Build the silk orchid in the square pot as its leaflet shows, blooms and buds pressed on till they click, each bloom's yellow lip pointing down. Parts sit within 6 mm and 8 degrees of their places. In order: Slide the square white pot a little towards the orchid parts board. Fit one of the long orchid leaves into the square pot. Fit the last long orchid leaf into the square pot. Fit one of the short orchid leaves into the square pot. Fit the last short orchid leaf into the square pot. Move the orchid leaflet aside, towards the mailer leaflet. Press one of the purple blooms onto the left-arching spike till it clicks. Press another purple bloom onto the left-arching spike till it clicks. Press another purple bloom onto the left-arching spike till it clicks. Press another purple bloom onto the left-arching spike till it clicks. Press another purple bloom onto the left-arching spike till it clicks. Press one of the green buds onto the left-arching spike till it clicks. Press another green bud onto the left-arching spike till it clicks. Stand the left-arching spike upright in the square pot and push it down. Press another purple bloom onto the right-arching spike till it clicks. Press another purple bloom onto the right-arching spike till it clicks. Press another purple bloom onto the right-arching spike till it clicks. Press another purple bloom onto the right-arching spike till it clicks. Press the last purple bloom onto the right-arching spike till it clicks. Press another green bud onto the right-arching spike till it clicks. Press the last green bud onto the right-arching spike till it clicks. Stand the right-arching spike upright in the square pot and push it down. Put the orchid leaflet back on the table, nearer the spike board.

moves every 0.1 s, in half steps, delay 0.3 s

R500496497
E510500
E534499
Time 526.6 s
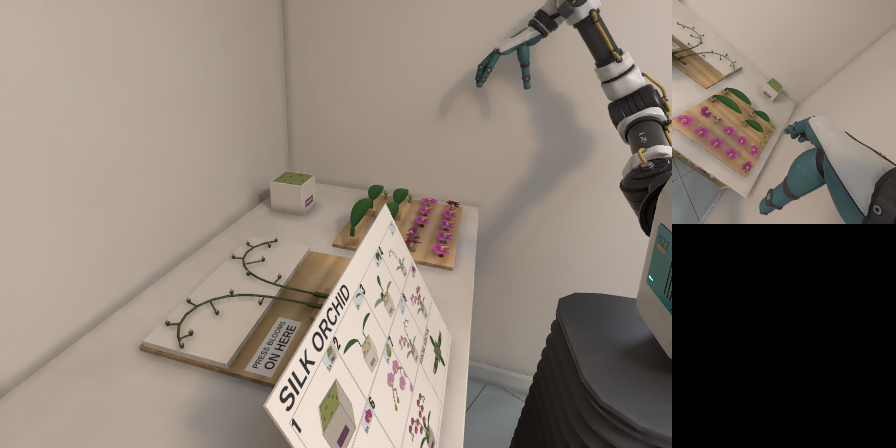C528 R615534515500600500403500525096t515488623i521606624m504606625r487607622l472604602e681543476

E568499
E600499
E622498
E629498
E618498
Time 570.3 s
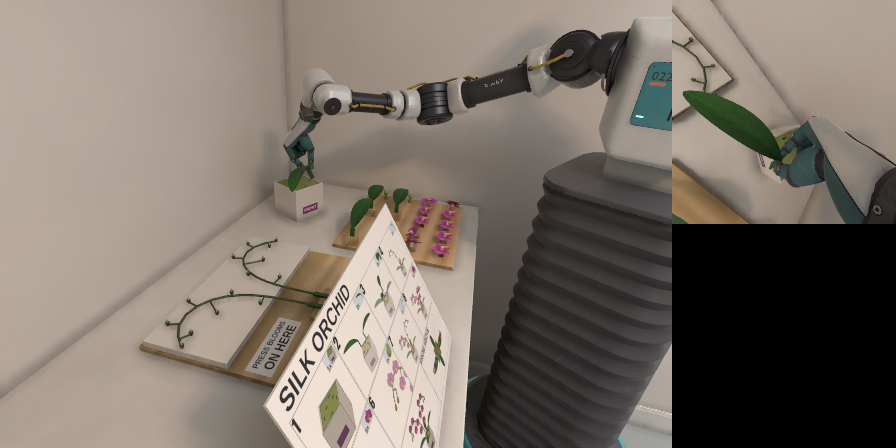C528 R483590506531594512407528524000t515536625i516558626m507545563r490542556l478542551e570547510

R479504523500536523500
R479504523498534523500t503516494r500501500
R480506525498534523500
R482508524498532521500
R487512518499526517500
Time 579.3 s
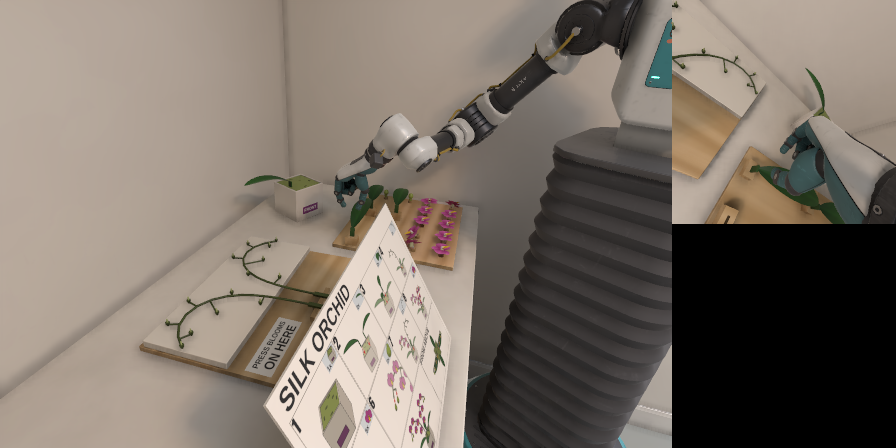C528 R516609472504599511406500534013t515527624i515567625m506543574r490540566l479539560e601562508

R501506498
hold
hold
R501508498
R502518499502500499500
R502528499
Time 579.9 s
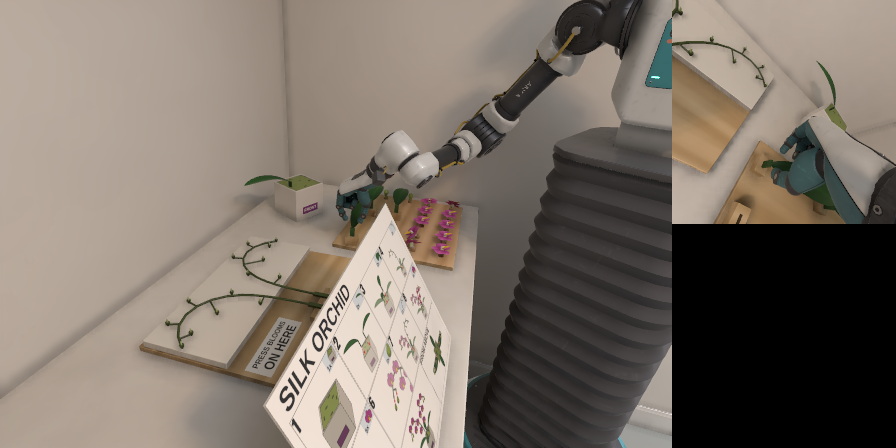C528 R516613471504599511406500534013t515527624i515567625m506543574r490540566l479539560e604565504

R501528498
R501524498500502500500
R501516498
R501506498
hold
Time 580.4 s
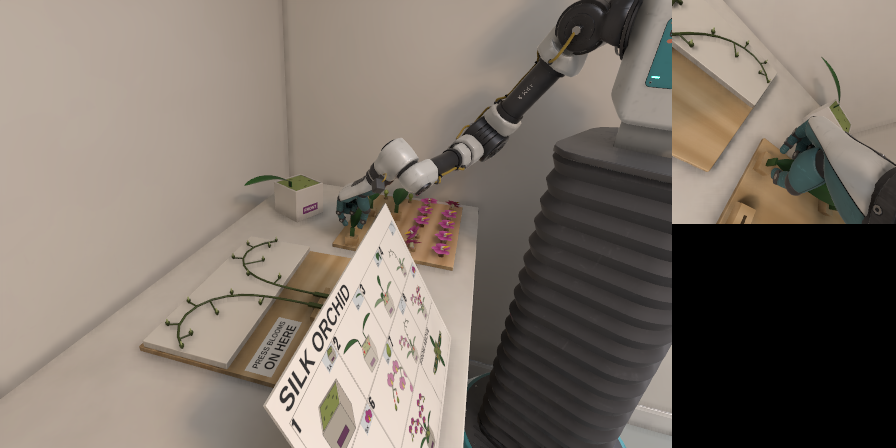C528 R516619471505599512406500534013t515527624i515567625m506543574r490540566l479539560e606568501

hold
hold
Rt500505500i500496500
hold
Ri500495500
Rt500504500i500495500
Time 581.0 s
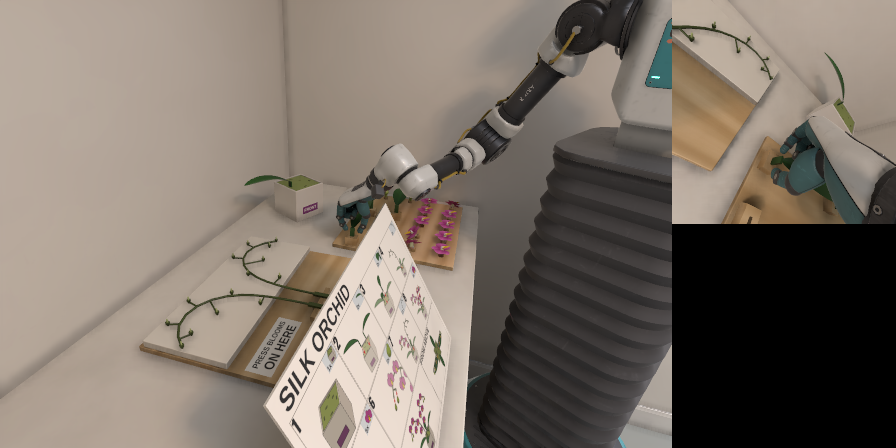C528 R516621471505599511406500535010t515529624i515565625m506543574r490540566l479539560e606569500

Rt500504500i500495500
Rt500504500i501495500
Rt500504500i501495500
Rt500502499i500497499
Rt501507497i501492497m500500498r500500498l500500498
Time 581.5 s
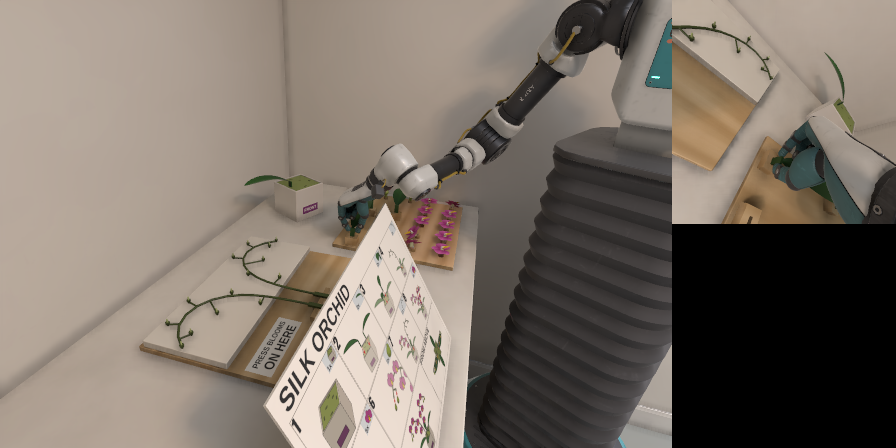C528 R516621471505599511406500535002t515534624i516559626m506543574r490540566l479539560e606569500

Rt501512496i502487495m500500497r500500497
Rt501514495i502487495r500500497l501500497
Rm500500497r500500497
Ri502487495m500500497r500500497l501501497
Rm500500497r500500497
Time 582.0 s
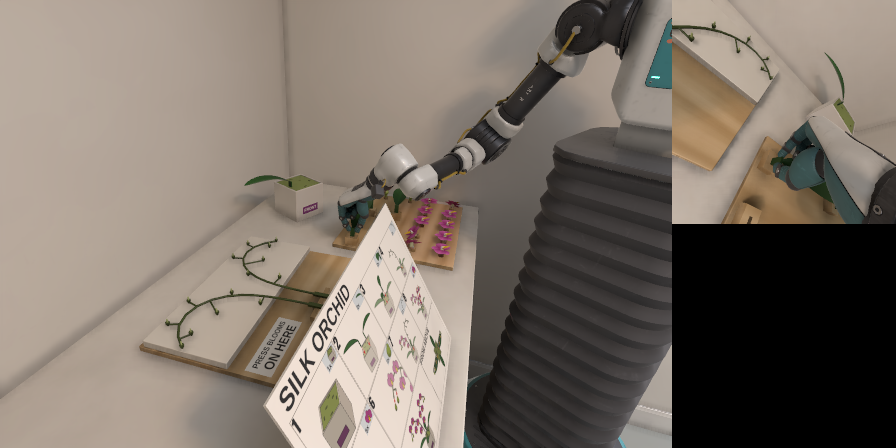C528 R516621471505599511406500535000t515535624i516557625m506544572r490540564l479539558e606569500

Rm500500497r500500497l500500498
Rm500500497r500500497l500500498
hold
Rm500500497r500501498l500501498
R499498498
Rm500500497
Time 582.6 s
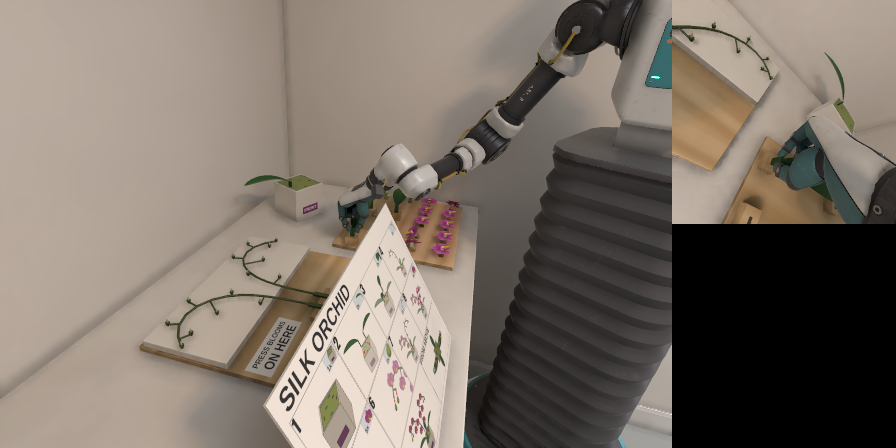C528 R516621471505599511406500535000t515536624i516557625m506544567r491540559l479540553e606569500

Rm500501498r499501499l500501499
hold
hold
R501488498t502513496r500501499
R501478498
R502466499
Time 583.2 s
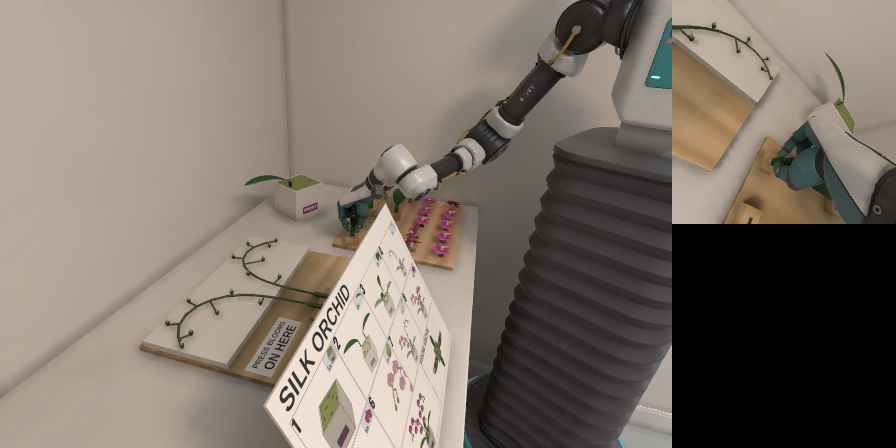C528 R516621471505599511406500535001t515536624i516557625m506545563r490541557l478541551e606569500

R501458502
R499448504
R495438512502502499500
R481430537501508498500
R463426565501514498500
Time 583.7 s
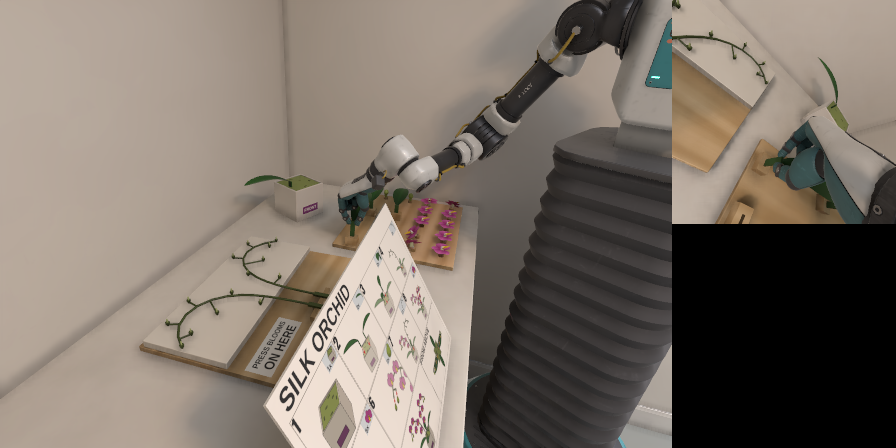C528 R516613472504599511406500535001t515535624i516557625m506545563r490542556l478541551e604565504

R450436587502518499500
R444452595502522499500
R443464600504522499500
R442470602504522499500
R442476602504522499500
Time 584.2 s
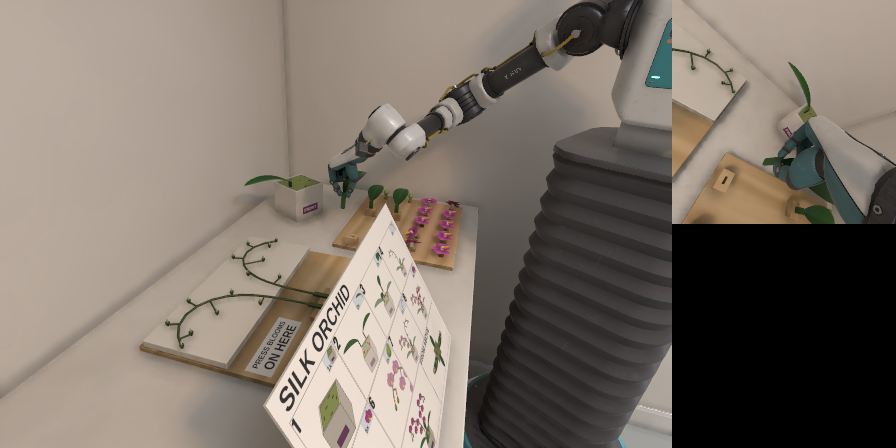C528 R507599488507599512411500545001t515535624i516557625m506545563r490542556l478541551e590541522

R439480607502524499500
R441486607502524499500
R445492603504522499500
R456500586504518499500
R466506564504514499500
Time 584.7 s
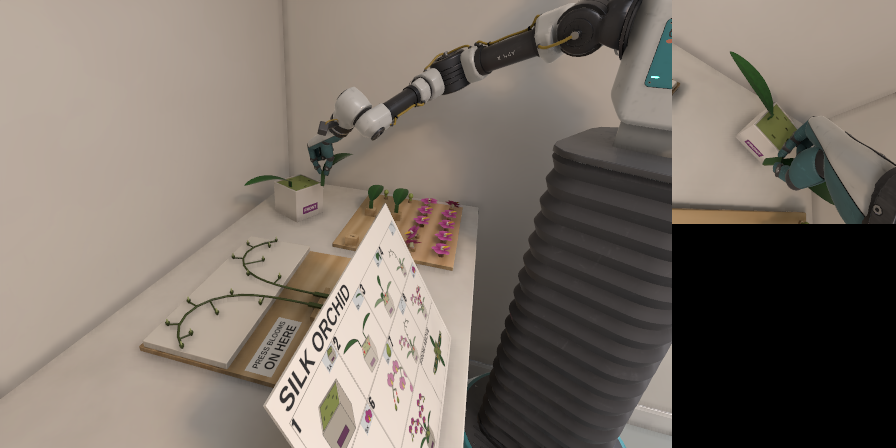C528 R492593514510599512422501562001t515535624i516557625m506545563r490542556l478541551e582529523

R479510542504510501500
R488512524
R498508509502502501500
hold
hold
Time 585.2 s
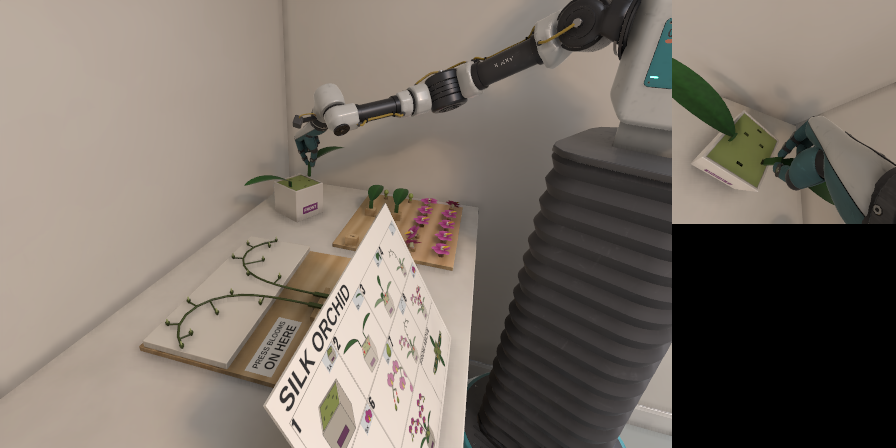C528 R483595530512598512429500571001t515535624i516557625m506545563r490542556l478541551e577539511

R503496497
hold
R502498499503500497500
R502500499504502493500
R501504498505502490500
R501506496506502492500
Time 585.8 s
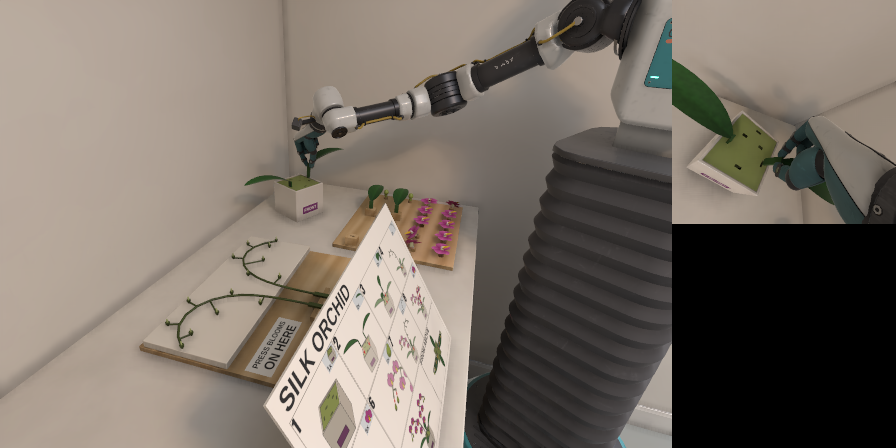C528 R483596530513598513430500571001t515535624i516557625m506545563r490542556l478541551e577540510

R503508497
R503506497
R504506499502500499500
R504506499
R504506499
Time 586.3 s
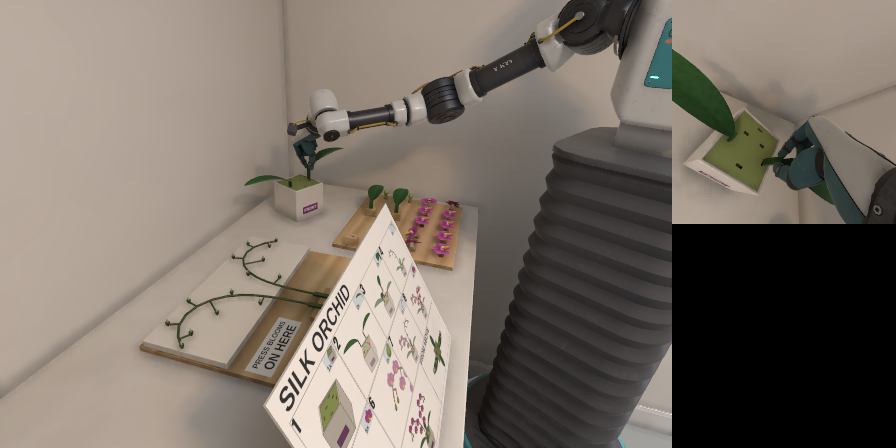C528 R483598530518597516431501572001t515535624i516557625m506545563r490542556l478541551e574543503

hold
hold
hold
R504492499
R504482499
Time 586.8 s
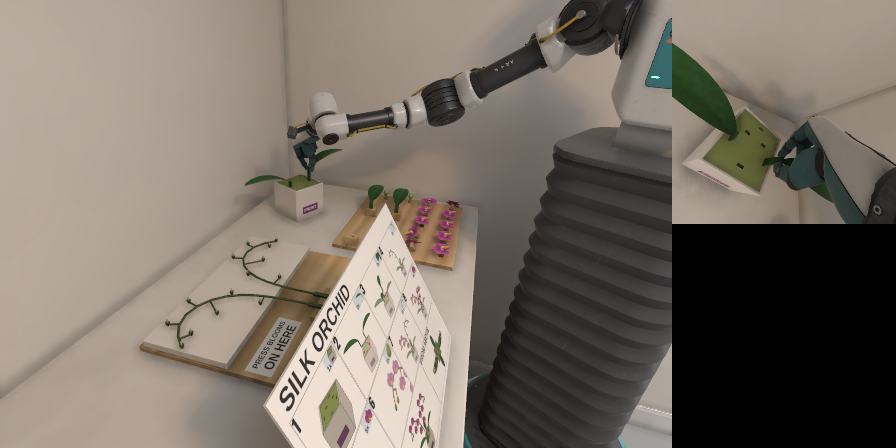C528 R483599530518597517430501572001t515535624i516557625m506545563r490542556l478541551e573544501

R504482499
hold
hold
hold
hold
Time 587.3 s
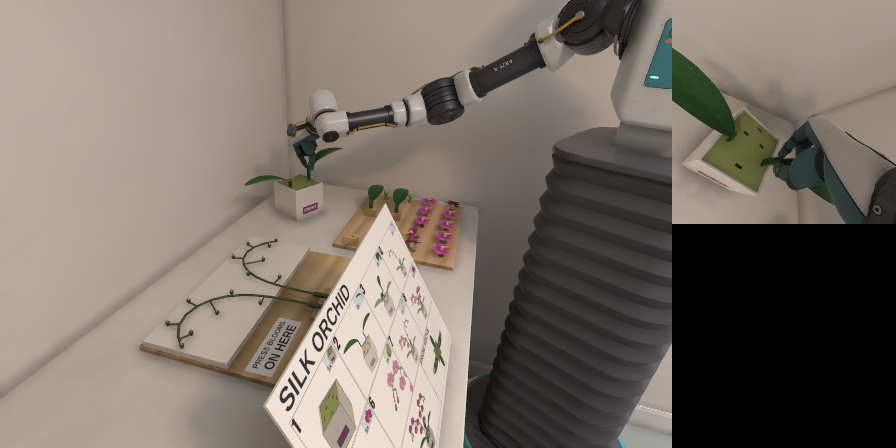C528 R483598530519597516431501572001t515535624i516557625m506545563r490542556l478541551e574543503

R504494499
R504494499498500501500
R504496499
R504500499496498501500
R504504499
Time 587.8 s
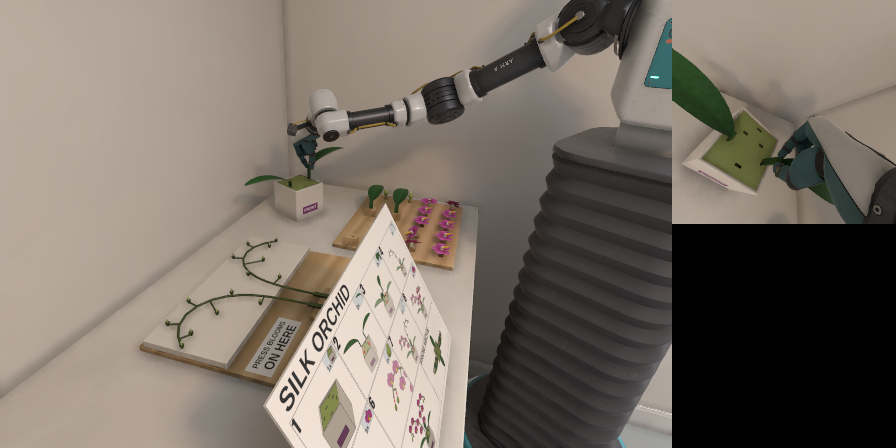C528 R483597530519597516430501572001t515535624i516557625m506545563r490542556l478541551e574543503

R504504499
R504508499
R504508499
hold
hold
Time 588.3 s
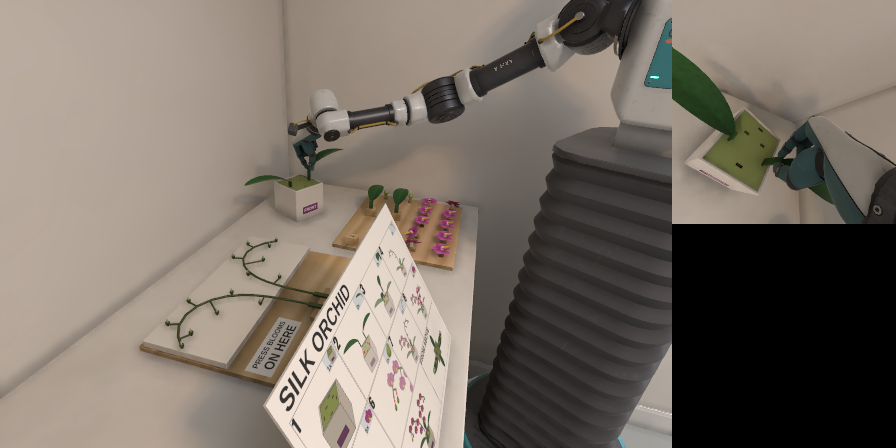C528 R483599530518597515430502571001t515535624i516557625m506545563r490542556l478541551e574543503

hold
R504490499
R503480497
R504480499
hold
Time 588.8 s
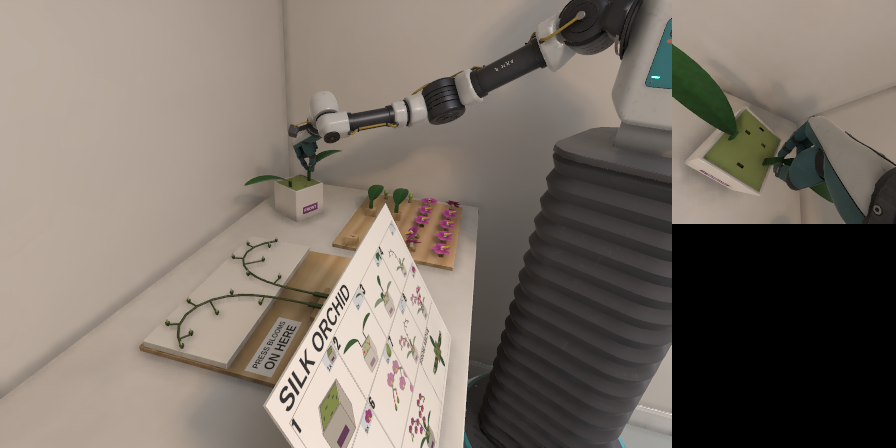C528 R483599530518597515430502571001t515535624i516557625m506545563r490542556l478541551e574543503

hold
hold
hold
R503496497
hold
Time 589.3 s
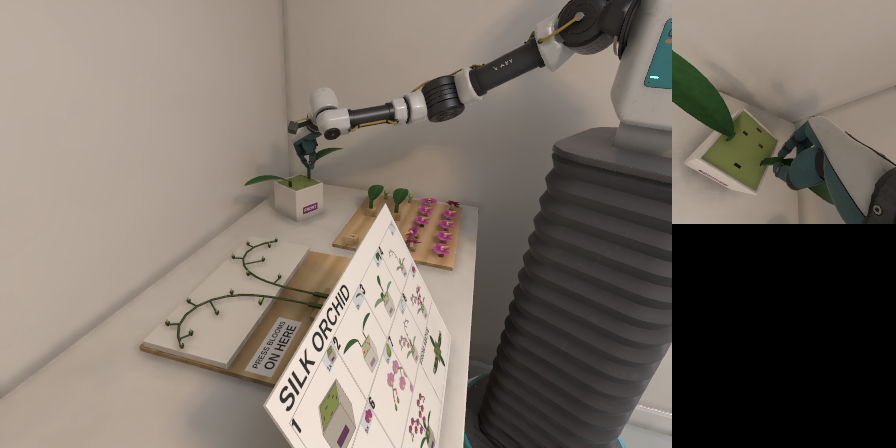C528 R483597530518597515430502571001t515535624i516557625m506545563r490542556l478541551e574542505

R505496496
Rt503514496i502488496r500501499
R506494498
hold
hold
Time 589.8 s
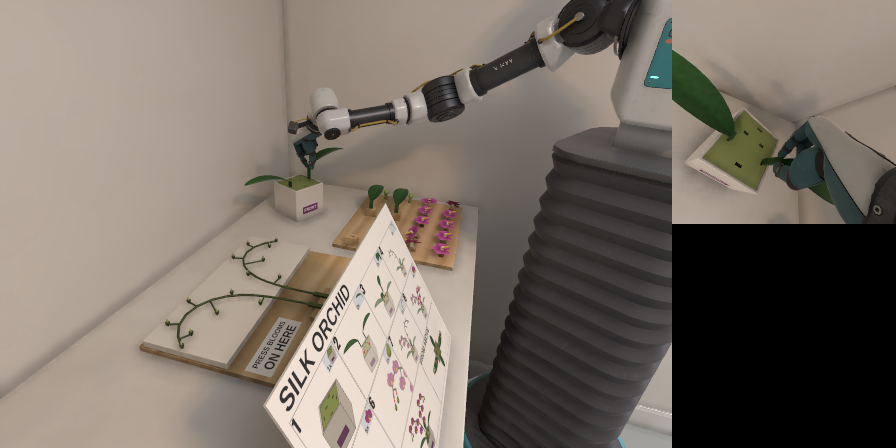C528 R483597530518597515430502571001t516535624i516557625m506545563r490542556l478541551e574542505

hold
R504498499501496498500
R504500501505492494500
R504502499507492494500t500512496i502486495
R504502499505494496500
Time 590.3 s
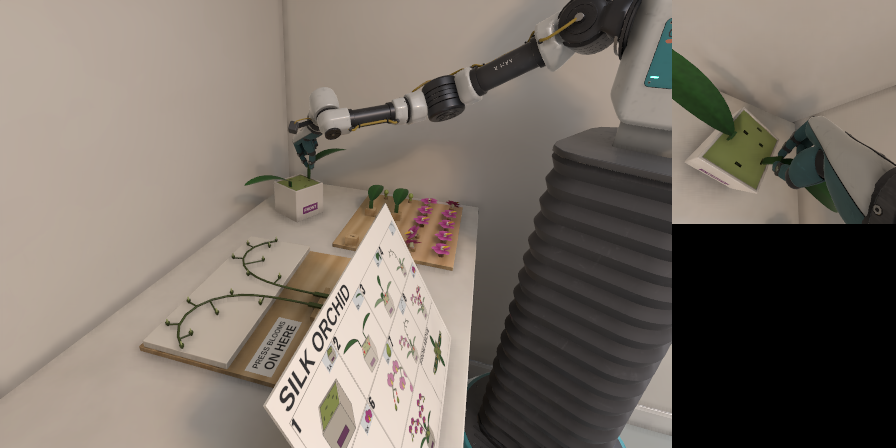C528 R484597530518597515429502571000t517536624i516558626m506545563r490543556l478541551e575542505

R504502499
R506504500
R506508498
R504508499
hold
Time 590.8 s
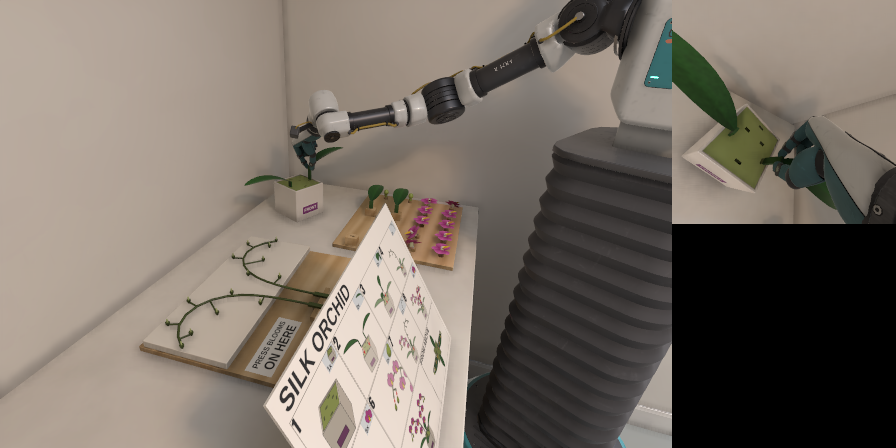C528 R484599531520596519426502568000t516536624i516558626m506545563r490543556l478541551e574543503

R503504497
hold
hold
hold
R506492498
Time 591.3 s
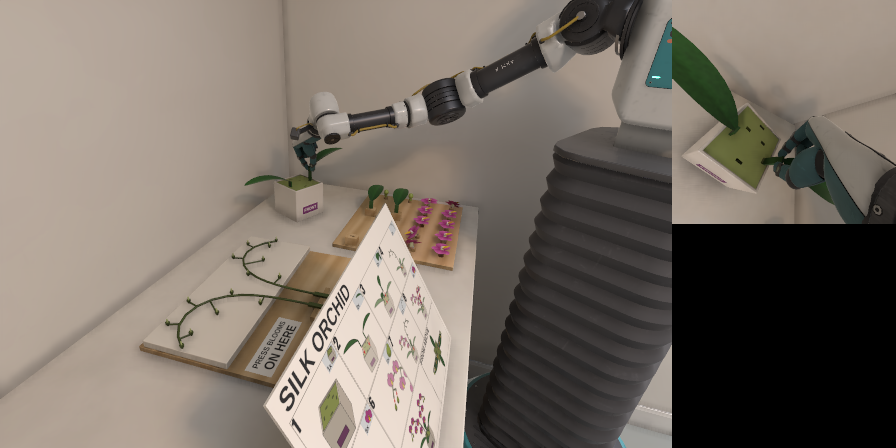C528 R484599531520596519426502568000t515536624i516558625m506545563r490543556l478541551e574544502

R506482498
R504482499
hold
hold
hold
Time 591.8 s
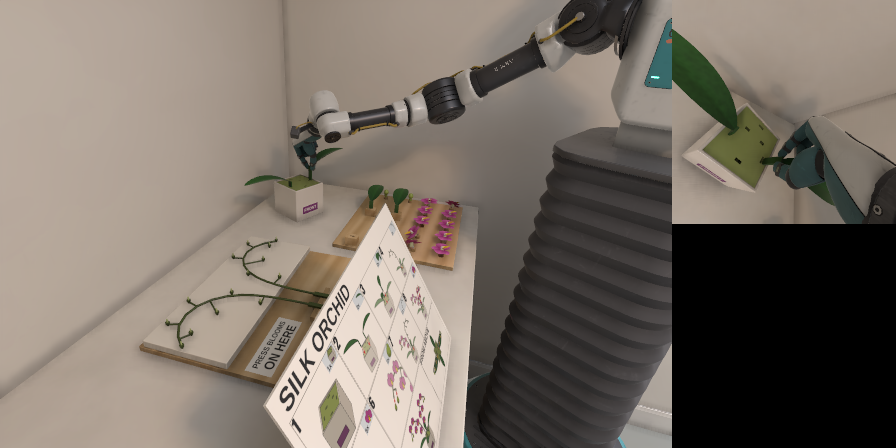C528 R484598531520596519426502568000t515536624i516558626m506545563r490543556l478541551e574543504

hold
hold
hold
hold
R504494499
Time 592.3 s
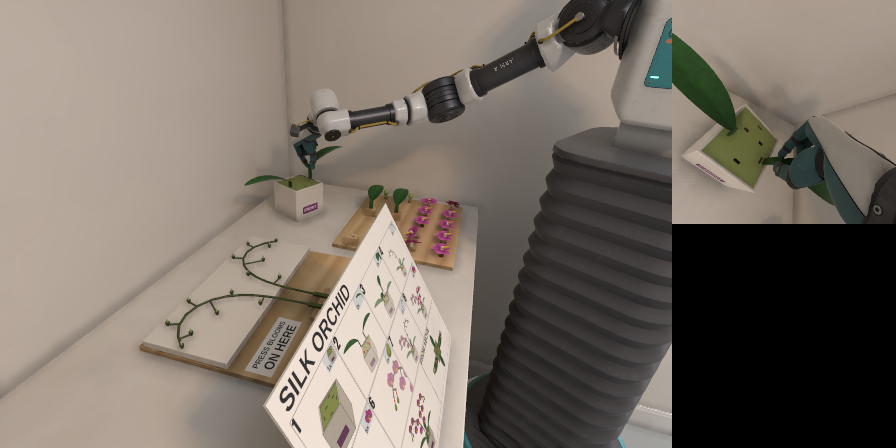C528 R484597531520596519426502568000t515536624i516558626m506545563r490543556l478541551e574543504

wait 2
R504496499
hold
R501498498502502501500
R498500492505508503500
R499504488506508505500
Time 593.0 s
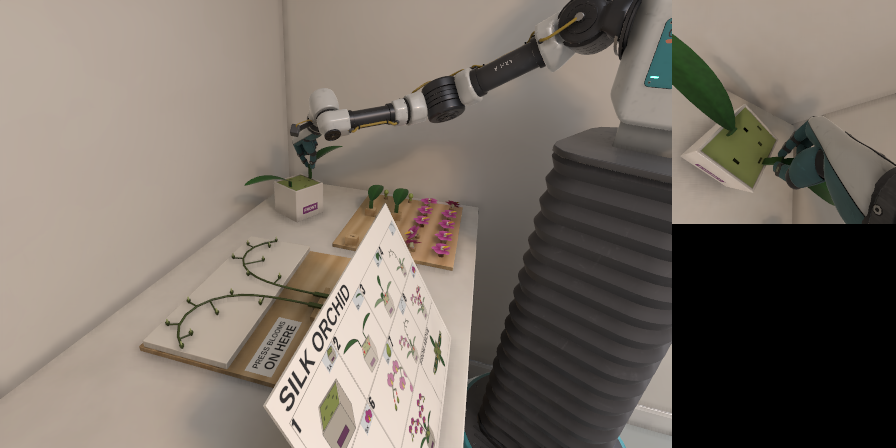C528 R484597531520596519426502568000t515536624i516558626m506545563r490543556l478541551e574543505

R500506492
R503508497502502501500
R504506499
R503506497
hold
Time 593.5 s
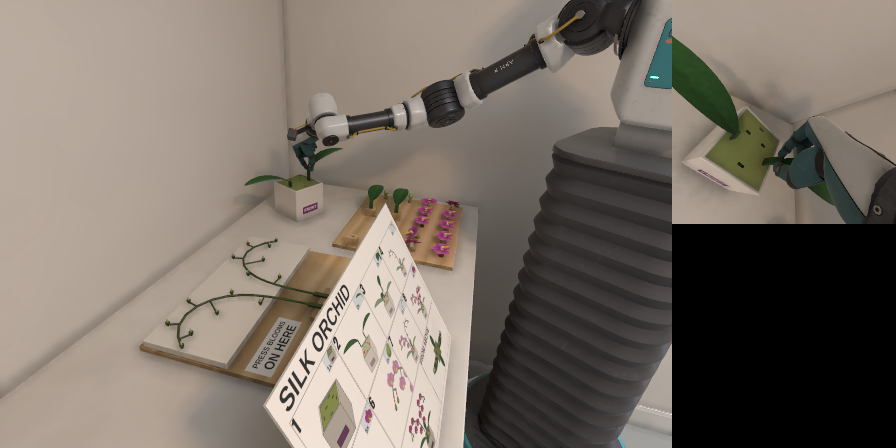C528 R483599530519596521429499571000t515536624i516558626m506545563r490543556l478541551e573545500

hold
hold
R504492499
R504482499
R504482499
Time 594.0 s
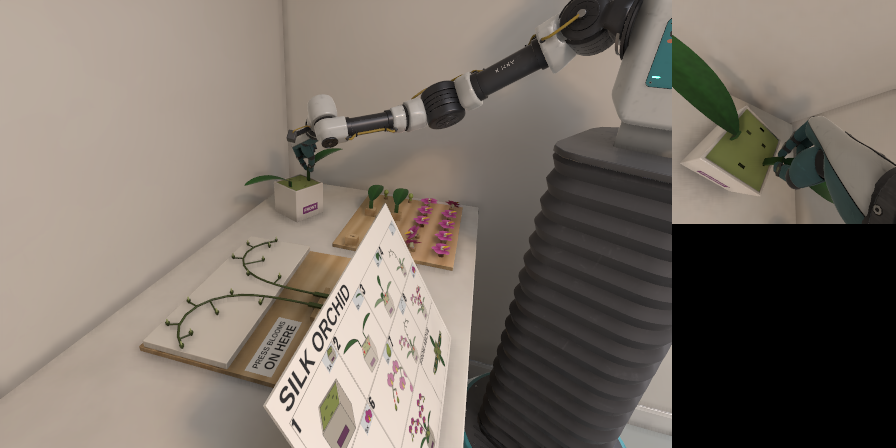C528 R483599530519596521430498571000t515536624i516558625m506545563r490543556l478541551e573545499

hold
R506492498
hold
hold
R502498501506500498500
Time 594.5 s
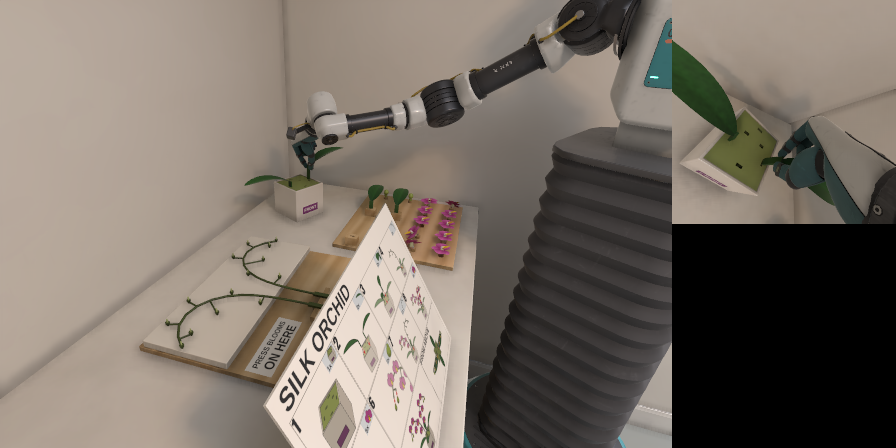C528 R483597530519596521430499571000t515536624i516558626m506545563r490543556l478541551e573544501

R503500503512500499500
R504502501
R504504499
R504506501502500499500
R504508499
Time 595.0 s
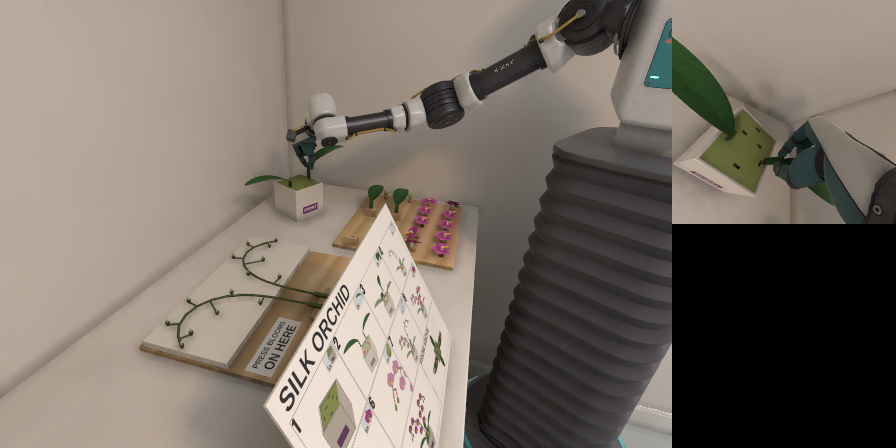C528 R483598530520595526429496571000t515536624i516558626m506545563r490543556l478541551e573546499

hold
hold
hold
R504490499
R504480499
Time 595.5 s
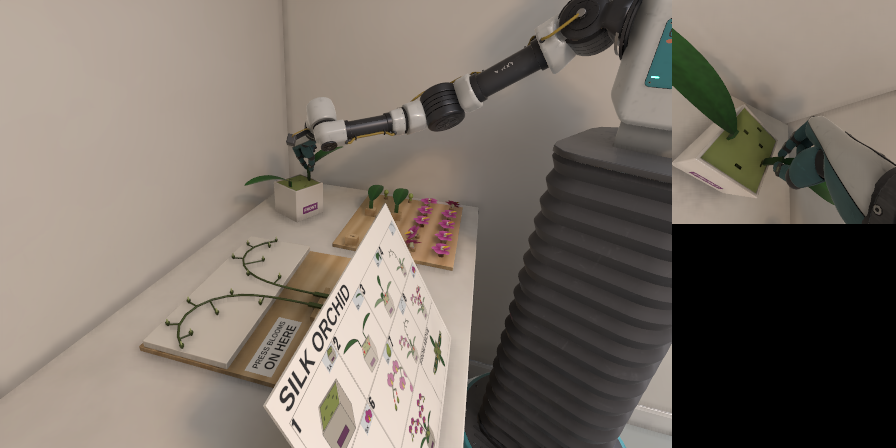C528 R483599531520594527429495571000t515536624i516558626m506545563r490543556l478541551e572546497

R504480499
hold
hold
hold
R508498498494500502500
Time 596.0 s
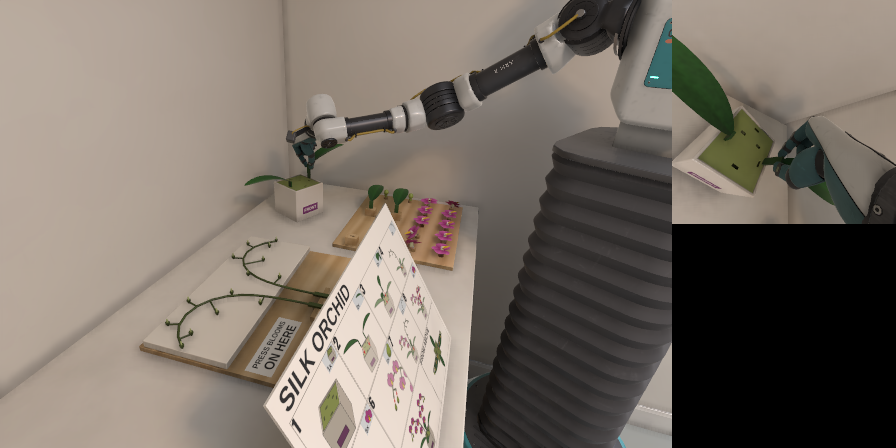C528 R483597531520594527429495571000t515536624i516558626m506545563r490543556l478541551e573545498

R511500495488500503500
R511504495
R507504496
R505506496
R503506497
R503504497
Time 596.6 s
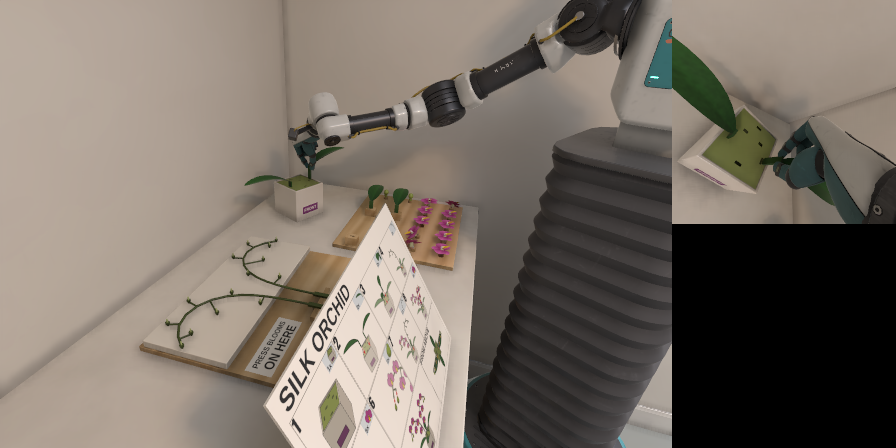C528 R484598530519596522429498571000t515536624i516558626m506545563r490543556l478541551e574545502

hold
hold
hold
R504490499
R504480499t503512496
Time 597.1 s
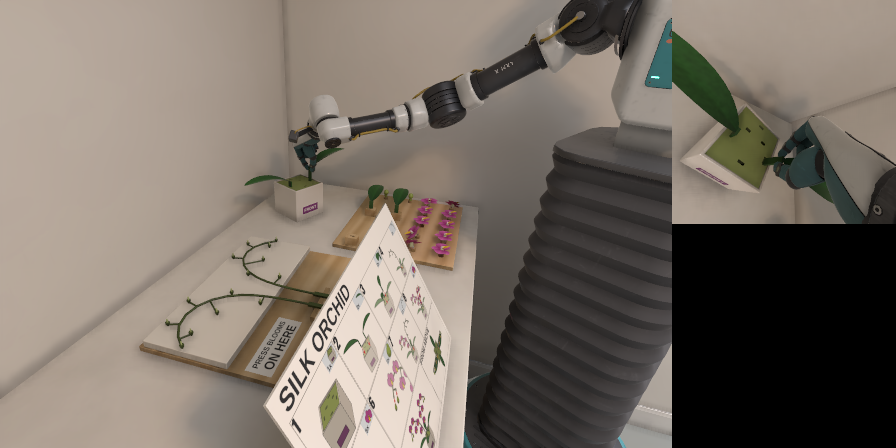C528 R484599530519596522429498571000t515536624i516558626m506545563r490543556l478541551e574545501

R504480499
hold
hold
hold
hold
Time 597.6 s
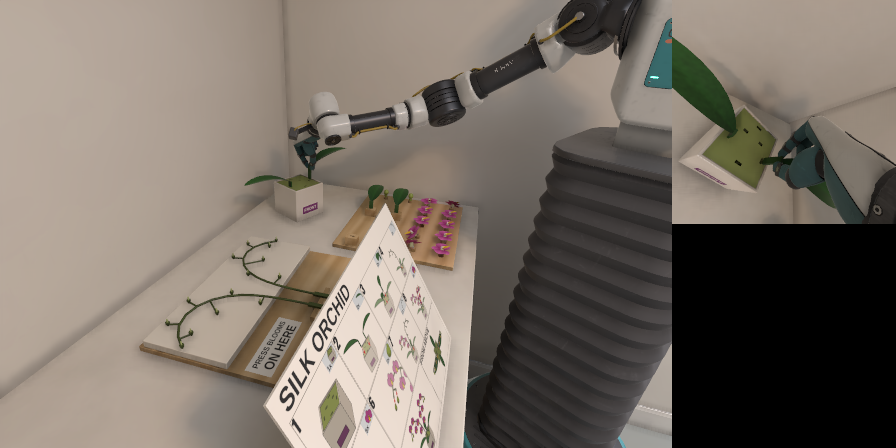C528 R484597530519596522429498571000t516536624i516558625m506545563r490543556l478541551e575544503

R502496499502496499500
R502496499506492498500
R502498499506490498500
R502500499506492498500
R502502499
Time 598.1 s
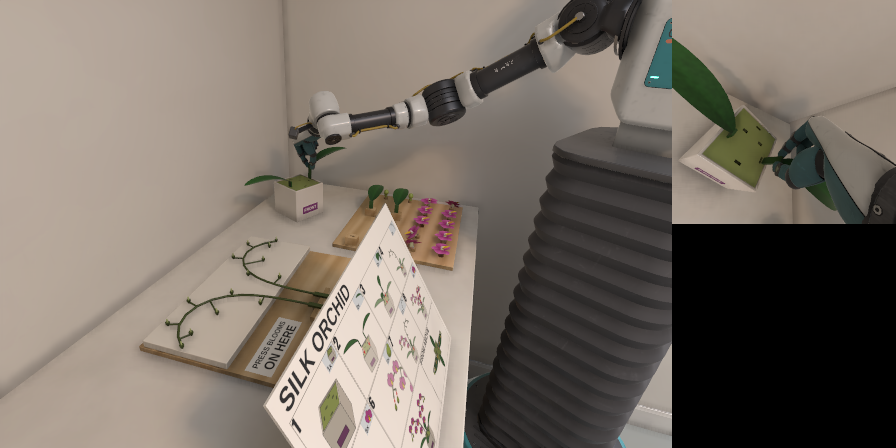C528 R484597530519596523428498570000t516536624i516558625m506545563r490543556l478541551e575544503

R502504499
R502506499
R504506499
R504504499t500512496
hold
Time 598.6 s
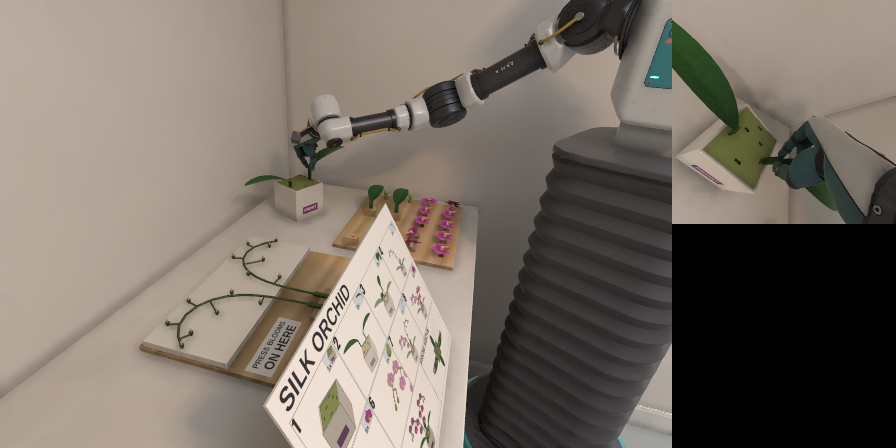C528 R484598530519595526425496566000t516536624i516558625m506545563r490543556l478541551e575545502

R503496497
hold
hold
R504506499
R504516499
